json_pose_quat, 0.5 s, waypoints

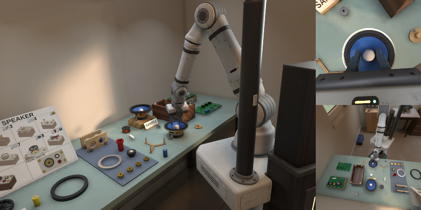R 485 159 885, 35 -1 -94, -3 -100 0, 35. Base. Camera -571 571 1394, 90 -27 -33, -31 -95 -8
{"arm": {"position": [0.485, 0.159, 0.885], "rotation": [0.002, 0.984, -0.015, 0.180], "gripper": 0.035}, "base": [0.000, 0.000, 0.000]}

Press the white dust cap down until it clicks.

{"arm": {"gripper": 0.000}}
